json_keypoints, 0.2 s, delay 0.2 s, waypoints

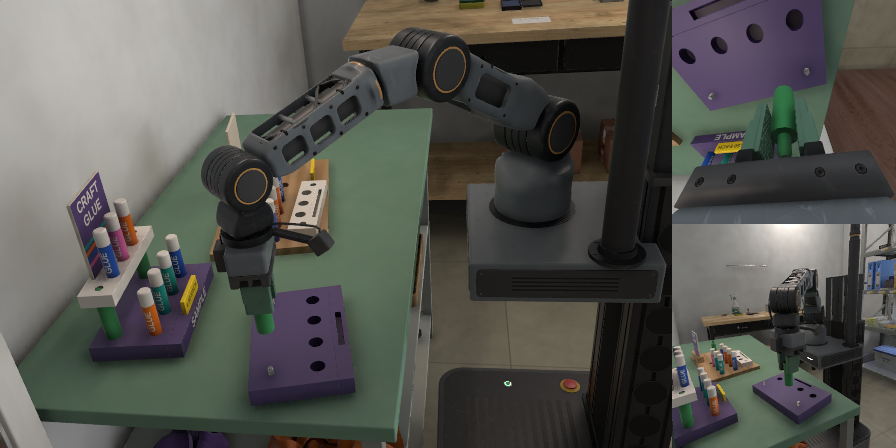R 472 426 139, 0 0 -100, -14 99 0, 25. Base. Camera 197 1151 678, 18 -85 -49, -98 -15 -10
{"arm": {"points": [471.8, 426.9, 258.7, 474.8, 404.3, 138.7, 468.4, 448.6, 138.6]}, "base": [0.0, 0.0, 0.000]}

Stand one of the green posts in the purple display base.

{"arm": {"points": [467.2, 456.7, 238.5, 473.1, 437.3, 118.6, 461.0, 475.0, 118.4]}, "base": [0.3, 0.0, -0.001]}
